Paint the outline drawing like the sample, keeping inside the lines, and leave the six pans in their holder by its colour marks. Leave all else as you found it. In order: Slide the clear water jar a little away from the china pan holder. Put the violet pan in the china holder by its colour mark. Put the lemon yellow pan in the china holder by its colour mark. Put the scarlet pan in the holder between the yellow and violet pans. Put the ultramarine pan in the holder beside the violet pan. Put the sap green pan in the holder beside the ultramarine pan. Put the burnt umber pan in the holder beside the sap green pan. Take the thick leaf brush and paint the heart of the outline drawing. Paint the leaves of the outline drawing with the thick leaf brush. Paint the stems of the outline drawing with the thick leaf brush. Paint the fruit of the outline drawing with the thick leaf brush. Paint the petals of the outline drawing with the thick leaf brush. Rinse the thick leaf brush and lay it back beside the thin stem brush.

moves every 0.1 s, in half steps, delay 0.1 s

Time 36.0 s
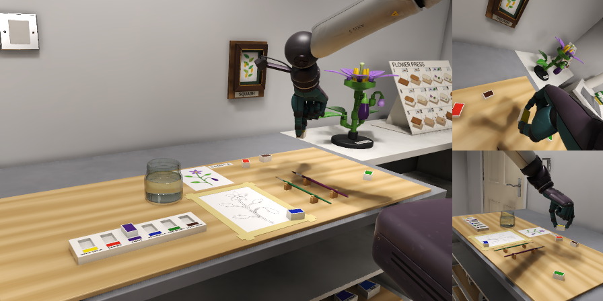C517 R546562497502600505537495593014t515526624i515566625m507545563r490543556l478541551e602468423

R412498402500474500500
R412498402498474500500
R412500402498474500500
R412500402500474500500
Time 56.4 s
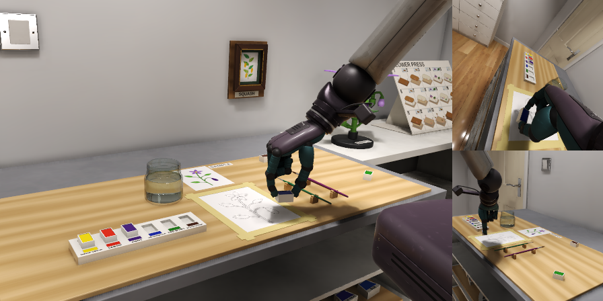C517 R530575428495600499402495483014t515526624i515566625m506544564r490541557l479541551e598453403

R423498471500544500500r500502499l500501500e480504505
R431500475500542500500e497514526
R439500475500538500500e525536563
R443500476500536500500e544564598
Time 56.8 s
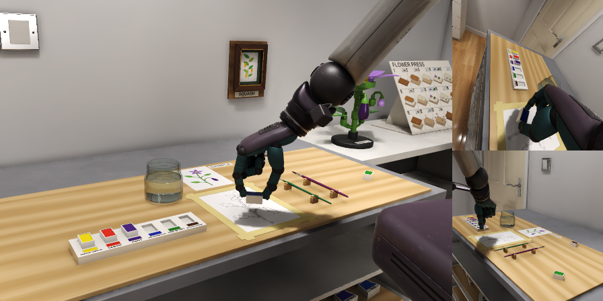C517 R514575423496600500401496513014t515526624i515566625m506545562r490543556l478542551e595455406

R439496475500538500500e528576603
R429492477502542502500
R421492477502544502500
R419496473502546502500
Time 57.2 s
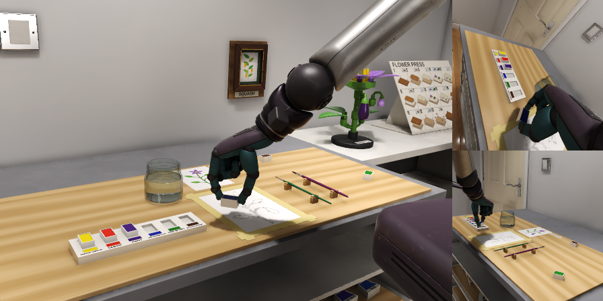C517 R502575419496600501407496537014t515526624i515566625m506545562r490543556l478542551e595467421

R421498473502546500500e403530514
R423498473502544500500
R423498473502544500500
R423498473502544500500
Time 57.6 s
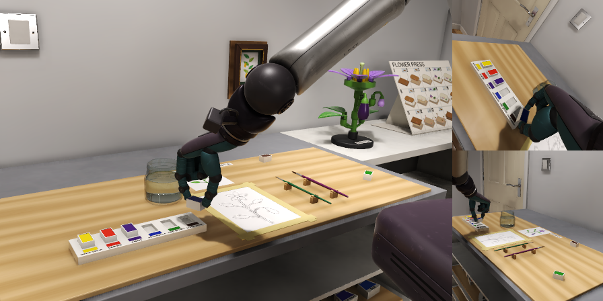C517 R487574414497600502421496561014t515526624i515566625m506545562r490543556l478542551e577472423

R423498471500546500500
R431506473500540500500
R451526480502530500500
R473538487502518500500
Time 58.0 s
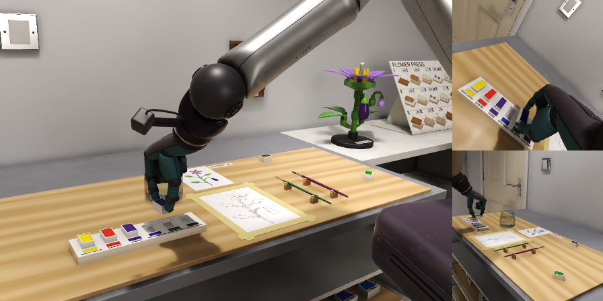C517 R473575409498600503440496580014t515526624i515566625m506545562r490543556l478542551e559477419

R490530494
R498512498
hold
hold
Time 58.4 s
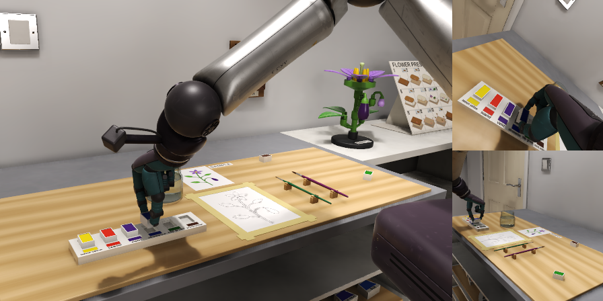C517 R471580409498600504445496583014t515526624i515566625m506545562r490543556l478542551e555480419

R502502498500504500500
R502508500500506500500
R504510500
R502510500
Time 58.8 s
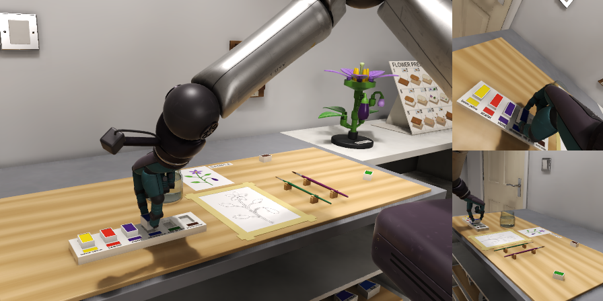C517 R471581409498600504447496585014t515526624i515566625m506545562r490543556l478542551e554481419

R502508498
R502508498
hold
hold
